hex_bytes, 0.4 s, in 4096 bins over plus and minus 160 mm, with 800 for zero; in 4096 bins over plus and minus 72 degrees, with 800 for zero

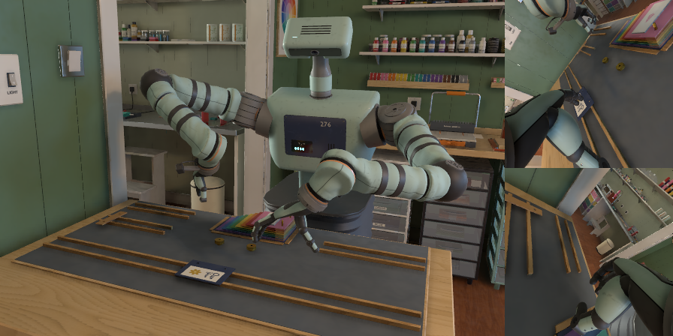R -139 395 1196, 2 100 4, -27 -4 96, 22, tips 13 15 90, 14 62 91, 5 37 61. L 76 394 885, -5 100 -7, 92 2 -38, 81, tips 13 26 94, 18 -104 95, 3 -105 96. Base. Camera 1267, 0 24 97, 100 -2 0

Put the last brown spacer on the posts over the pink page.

BBF9C67F47FF81C63ABDE8078138078038108027FC80080C800800800800800800000800800800800800800800800800800800800
